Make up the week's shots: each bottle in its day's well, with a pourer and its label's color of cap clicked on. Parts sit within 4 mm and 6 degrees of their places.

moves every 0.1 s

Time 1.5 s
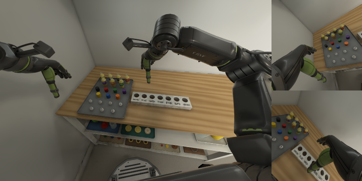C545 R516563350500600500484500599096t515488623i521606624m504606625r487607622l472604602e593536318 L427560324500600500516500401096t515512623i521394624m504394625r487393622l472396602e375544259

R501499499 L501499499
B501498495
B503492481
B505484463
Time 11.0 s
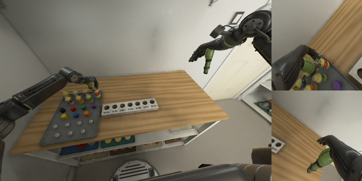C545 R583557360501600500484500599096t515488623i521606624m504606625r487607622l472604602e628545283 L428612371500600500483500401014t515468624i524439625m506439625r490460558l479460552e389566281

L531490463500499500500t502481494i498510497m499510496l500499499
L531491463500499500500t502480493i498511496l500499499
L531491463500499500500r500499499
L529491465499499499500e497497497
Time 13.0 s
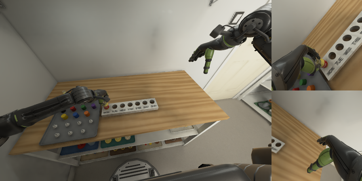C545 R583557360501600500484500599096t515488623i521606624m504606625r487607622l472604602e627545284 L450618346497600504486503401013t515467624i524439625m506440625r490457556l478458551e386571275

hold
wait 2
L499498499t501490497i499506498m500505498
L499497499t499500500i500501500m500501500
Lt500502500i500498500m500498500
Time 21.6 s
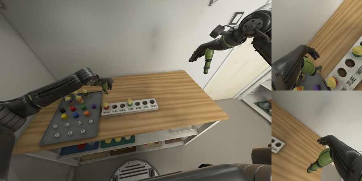C545 R583557360501600500484500599096t515488623i521606624m504606625r487607622l472604602e627545284 L454608364500600501484501401030t515476624i524431626m506431625r490460564l479461559e394565286

L448502514
L449502514500501500500
L449501514
L449501514
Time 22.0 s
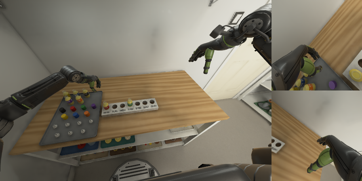C545 R583557360501600500484500599096t515488623i521606624m504606625r487607622l472604602e628545284 L429609371500600501483501402030t515476624i524431626m506431625r490460566l479461559e389565280

L450501514500500500500e496496496
L450502513e499496501
L453501512500501500500e502499504
L462501509e503500504
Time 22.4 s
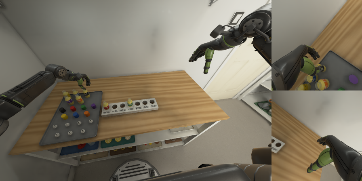C545 R583557360501600500484500599096t515488623i521606624m504606625r487607622l472604602e628545284 L408609377500600500482500402030t515476624i524431626m506431625r490460566l479461559e388564280

L473501506
L487499503500500501500
L496499500
hold
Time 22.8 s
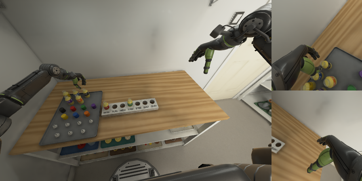C545 R583557360501600500484500599096t515488623i521606624m504606625r487607622l472604602e628545284 L401610379500600500482500402030t515476624i524431626m506431625r490460566l479461559e389564281

hold
hold
hold
L500508499
L500515499
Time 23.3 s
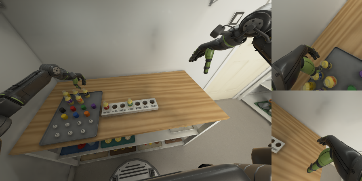C545 R583557360501600500484500599096t515488623i521606624m504606625r487607622l472604602e628545284 L401611379500600500482500402030t515476624i524431626m506431625r490460566l479461559e389564281

L500517499
L500513499t500494500i500506500m500505500
L500512498t500490500m500510500
L500510498t500495500i500506500m500504500
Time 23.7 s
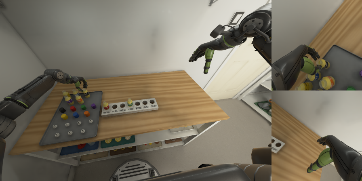C545 R583557360501600500484500599096t515488623i521606624m504606625r487607622l472604602e628545283 L401618379500600500482500402021t515471624i524435626m507435625r490460566l479461559e390567281

L500505499t500496500i500506500m500505500
Lt500497499i500503499m500501499
Lt501487496i499505498m499506498r500500498l500500498
Lt502479492i498508496m499508496r500500497
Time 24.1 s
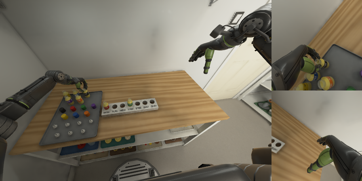C545 R583557360501600500484500599096t515488623i521606624m504606625r487607622l472604602e628545284 L401619379500600500482500402015t515469624i524438625m506439625r490460566l479461559e390568281

Lt502478492i498510497m499509496l501500497
Lt501486496i499507498m500506498r500500497l501499497
Lt501487496m500507497r500500497
Ll501499498
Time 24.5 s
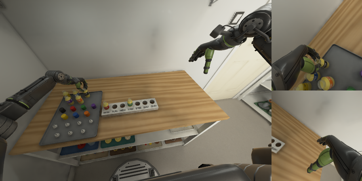C545 R583557360501600500484500599096t515488623i521606624m504606625r487607622l472604602e628545284 L401619379500600500482500402014t515467624i524438625m506439625r490460562l479461556e390568281

L500497499r500500497l500500498
L503486499
L510474498r500499497l500500498
L525473495t502486495i499508497l500499498
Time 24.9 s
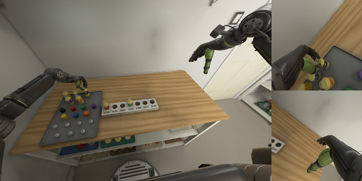C545 R583557360501600500484500599096t515488623i521606624m504606625r487607622l472604602e628545283 L403614379500600500482500402014t515467624i524438625m506439625r490460559l479460553e389566280

L541480493
L550489492t502483494i498509497m500508497r499499498e503495504
L552495492500499500500t502481493i498510497m500509496l500499499e506497507
L553498492t502480493m500510496e509500509
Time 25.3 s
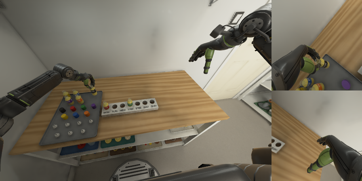C545 R583557360501600500484500599096t515488623i521606624m504606625r487607622l472604602e628545284 L420609376499600500482500402013t515467624i524438625m506439625r490458557l479459552e390564282

L553499492r500498499e512501512
L553499491500500499500
L551498491
L551498491
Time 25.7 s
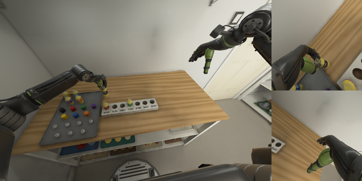C545 R583557360501600500484500599096t515488623i521606624m504606625r487607622l472604602e628545284 L445609373500600500483500401013t515467624i524438625m506439625r490457556l478458551e396565288

L552498491500499500500
L553499491e526502519
L552499491e528501519
L552498491e531501519
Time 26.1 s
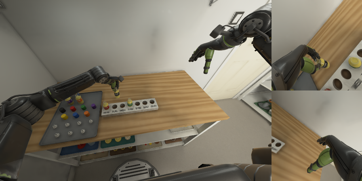C545 R583557360501600500484500599096t515488623i521606624m504606625r487607622l472604602e627545283 L466610370500600500484500401013t515467624i524438625m506439625r490457556l478458551e406566296

L551498490e533501518
L552498491e535500517
L551498491501499499500e538501516
L552499490e540501514
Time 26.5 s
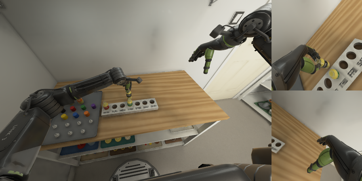C545 R583557360501600500484500599096t515488623i521606624m504606625r487607622l472604602e627545284 L491610367500600500484500401013t515467624i524438625m506439625r490457556l478458551e421566303

L551499490
L552498491
L551498491500499500500e547497508
L550499490e547487507
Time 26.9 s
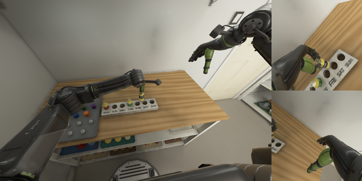C545 R583557360501600500484500599096t515488623i521606624m504606625r487607622l472604602e627545284 L514610363500600500485500401013t515467624i524438625m506439625r490457556l478458551e440566308

L548498491e546487504
L538498493e539493501
L526498494
L512498496
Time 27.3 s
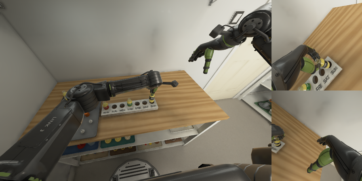C545 R583557360501600500484500599096t515488623i521606624m504606625r487607622l472604602e626545284 L530610361499600500486500401013t515467624i524438625m506439625r490457556l478458551e455562309

L503498498
hold
Lt503481493i498511496
L500499499
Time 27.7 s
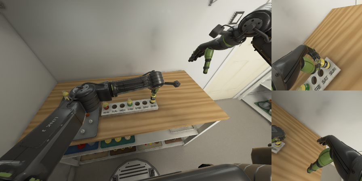C545 R583557360501600500484500599096t515488623i521606624m504606625r487607622l472604602e627545284 L532610361500600500486500401013t515467624i524438625m506439625r490457556l478458551e456562308

L499503498502500501500
L499506497504500501500
L498507498
L499507499
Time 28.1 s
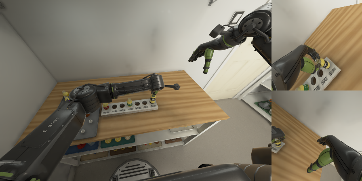C545 R583557360501600500484500599096t515488623i521606624m504606625r487607622l472604602e627545284 L531612361499600504486504401013t516467624i524438625m506439625r490457556l478458551e456564308

L499509499501500500500
L500510498
L499510498
L499509499
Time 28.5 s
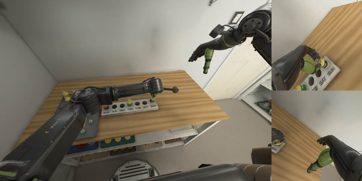C545 R583557360501600500484500599096t515488623i521606624m504606625r487607622l472604602e627545284 L532617361499600504486504401013t516467624i524438625m506439625r490457556l478458551e456567308

L499506499
hold
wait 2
Lt501490497i499506498m500505498
L499497499t499500500i500501500m500501500
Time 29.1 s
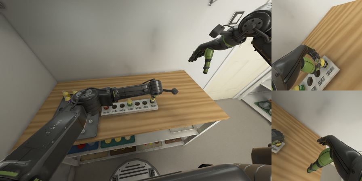C545 R583557360501600500484500599096t515488623i521606624m504606625r487607622l472604602e627545284 L531619361499600504486504401013t516467624i524438625m506439625r490457556l478458551e456568307

L499496499t500502500i500498500m500498500
L499494499t500504500i500496500m500496500
L498482499t500505500i500493500m500493500r500501502l500501501
L495470499t500506500m500494500r500504504l501503503
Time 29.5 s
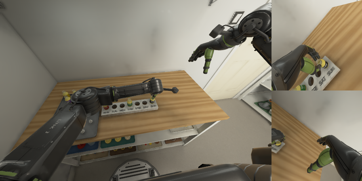C545 R583557360501600500484500599096t515488623i521606624m504606625r487607622l472604602e627545284 L531617361499600504486504401020t515470624i524435625m506436625r490457556l478458551e456566308

L479470499t500504500i499497500r500501505l501502505e480484504
L460478500499500500500r500501503l500501503e465486504
L448488502r500499505l500500502
L444496502l500500502
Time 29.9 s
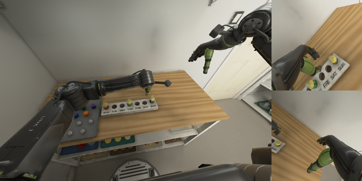C545 R583557360500600500484500599096t515488623i521606624m504606625r487607622l472604602e627545284 L517606361499600504486504401029t515475624i523431625m506431625r490459561l478461555e441561309

L444501501499501500500
L443502501r500500502e452499489
L443501501l500500502
L443500501r500501501
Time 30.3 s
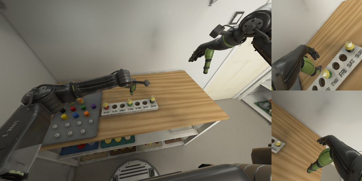C545 R583557360501600500484500599096t515488623i521606624m504606625r487607622l472604602e627545284 L493607362499600504485503401029t515475624i523431625m506431625r490459565l478461557e420562304

L443501500499501500500r500501501
L443501501l501500501
L444501501e462496476
L444501501499500500500
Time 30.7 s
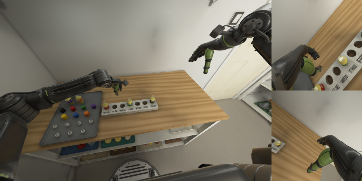C545 R583557360501600500484500599096t515488623i521606624m504606625r487607622l472604602e627545284 L469608362499600503484503401029t515475624i523431625m506431625r490460566l479461559e402562293

L443501501
L443501501499501500500
L443501501
L443501501
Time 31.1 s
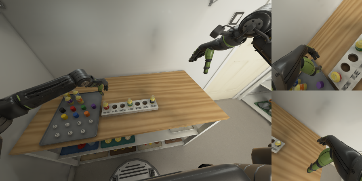C545 R583557360501600500484500599096t515488623i521606624m504606625r487607622l472604602e627545284 L445608362499600502483501401029t515475624i523431625m506431625r490460566l479461559e389561282

L443501501e481495477
L443501501499501500500
L443501501
L444501500
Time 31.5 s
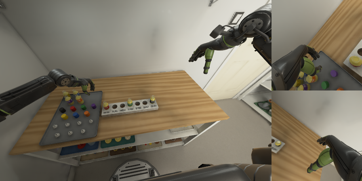C545 R583557360501600500484500599096t515488623i521606624m504606625r487607622l472604602e628545284 L420609363500600501482501402029t515475624i523431625m506431625r490460566l479461559e381560271

L445501500
L446500501500500500500
L456501500
L470500500
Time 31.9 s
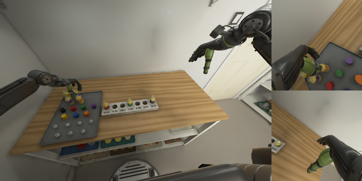C545 R583557360501600500484500599096t515488623i521606624m504606625r487607622l472604602e628545284 L399610363500600501482501402029t515475624i523431625m506431625r490460566l479461559e378560266

L484500499
hold
hold
hold
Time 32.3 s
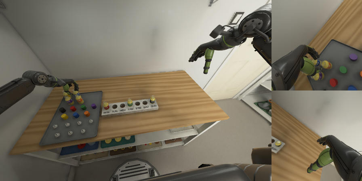C545 R583557360501600500484500599096t515488623i521606624m504606625r487607622l472604602e628545284 L394610363500600501482501402029t515475624i523431625m506431625r490460566l479461559e378560265

hold
hold
hold
L501499500
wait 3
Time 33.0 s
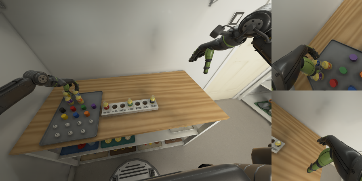C545 R583557360501600500484500599096t515488623i521606624m504606625r487607622l472604602e628545284 L395610363500600501482501402029t515475624i523431625m506431625r490460566l479461559e378560266

L500507498e500499501
L500514497
L500516497
L500514498t500495500i500505500m500505500
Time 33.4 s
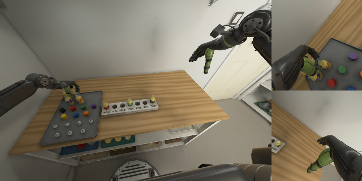C545 R583557360501600500484500599096t515488623i521606624m504606625r487607622l472604602e628545284 L395615363500600501482500402029t515475624i523431625m506431625r490460566l479461559e378561265

L501512499t500499500i500501500m500501500
L501510499t501492498i500503499m500504499r500500499l500500499
L500505499t500497500i500504500m500505500r500500501l500500501
L499501499500501500500i500504501m500504501
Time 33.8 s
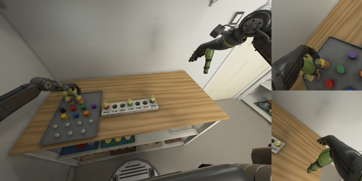C545 R583557360501600500484500599096t515488623i521606624m504606625r487607622l472604602e628545284 L395619363500600501482501402019t516470623i523435625m506435625r490460566l479461559e379563266

Lm500503501r500500501l500500501
Lt500503501i500505500m500504500
Lt500494498i500504498m500504498r500500499l500500499
Lt501485496i499507497m499507497r500500497l501500497
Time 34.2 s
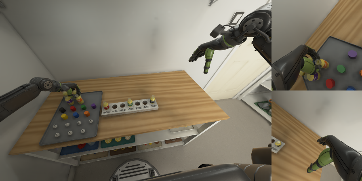C545 R583557360501600500484500599096t515488623i521606624m504606625r487607622l472604602e628545284 L395619363500600500481500402017t515471624i524439625m506440625r490460566l479461560e379563266

Lt502477492i499508497m499508496
Lt502479493r500500497
L501496499i498510497m500510496r500500497l501500497
L503485498i498511496r500500497
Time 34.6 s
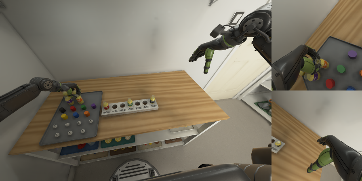C545 R583557360501600500484500599096t515488623i521606624m504606625r487607622l472604602e628545284 L395619363500600500481500402013t515467623i524439625m506440625r490460563l479461556e379563266

L508472498r500500497
L521467495500499500500r500500497l500500498
L535469492
L544474490r500499497l500499498
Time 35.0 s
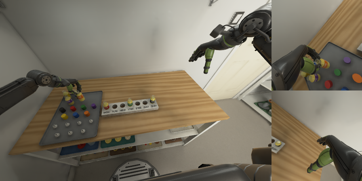C545 R583557360501600500484500599096t515488623i521606624m504606625r487607622l472604602e628545284 L404607361500600500482500402013t515468624i524439625m506440625r491460559l479461554e378559265

L548479490500499500500e503490508
L549482489
L550482489t502480493r499499498l500499499
L549483489
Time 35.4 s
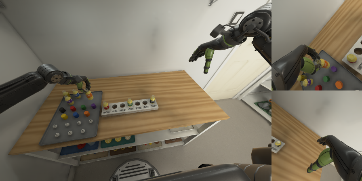C545 R583557360501600500484500599096t515488623i521606624m504606625r487607622l472604602e628545284 L422600357500600500483500401013t515468624i524439625m506440625r491459558l479460552e379555269

L549483489500499499500
L549483489r500498499l500499499
L549486489500499500500
L549495489e519494525
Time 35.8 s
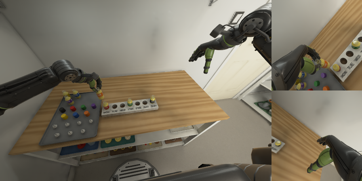C545 R583557360501600500484500599096t515488623i521606624m504606625r487607622l472604602e627545284 L446593353500600500485500401013t515468624i524439625m506440625r490457556l478458551e385554278

L547506489500499500500
L537523491
L525535493
L512535495
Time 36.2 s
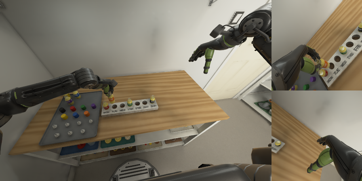C545 R583557360501600500484500599096t515488623i521606624m504606625r487607622l472604602e627545284 L461600350499600500486500401013t515468624i524439625m506440625r490457556l478458551e392557287

L504526497500500499500
L500513498
L499503499
hold
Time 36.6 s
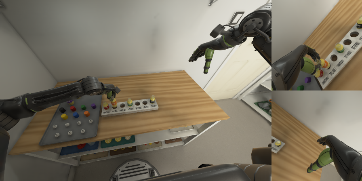C545 R583557360501600500484500599096t515488623i521606624m504606625r487607622l472604602e627545284 L464610349500600500486500401013t515468624i524439625m506440625r490457556l478458551e393561287

hold
hold
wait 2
L498499499
hold
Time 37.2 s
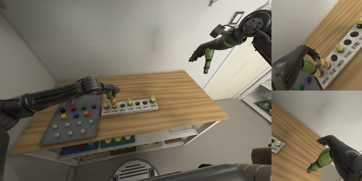C545 R583557360501600500484500599096t515488623i521606624m504606625r487607622l472604602e627545284 L463610349500600500486500401013t515468624i524439625m506440625r490457556l478458551e393561286

hold
hold
L499503498502500502500
L500507497504500503500
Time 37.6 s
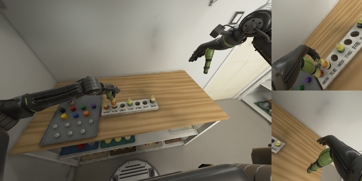C545 R583557360501600500484500599096t515488623i521606624m504606625r487607622l472604602e627545284 L463610349499600501486501401013t515468624i524439625m506440625r490457556l478458551e393562286

L500508497503500502500
L500508498
L499509499501500500500
L499510499
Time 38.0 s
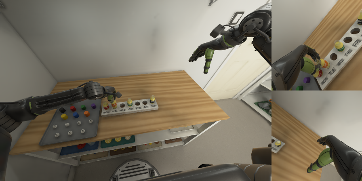C545 R583557360501600500484500599096t515488623i521606624m504606625r487607622l472604602e627545284 L463614349497600504486503401013t515468624i524439625m506440625r490457556l478458551e394564286

L499511499e501503500
L500510498
L500505499
hold
